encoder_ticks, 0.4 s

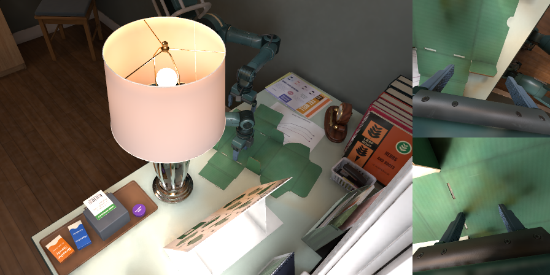R joints 88 22 -90 68 -92 88 -142, 568 -126 15, 1 0 -100, -13 99 0, 71. L joints 93 21 -86 99 -86 94 -4, 427 34 78, 0 0 -100, -99 -15 0, 108. Torso joints 219. Base. Camera 1052 -916 1136, -43 50 -75, 72 70 5
3045,2299,1022,2818,1004,3050,434,71,3111,2287,1064,3169,1071,3123,2005,108,219,0,0,2048

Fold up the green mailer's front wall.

3034,2297,1018,2813,1003,3039,431,71,3108,2286,1063,3160,1069,3122,1995,108,218,0,0,2048
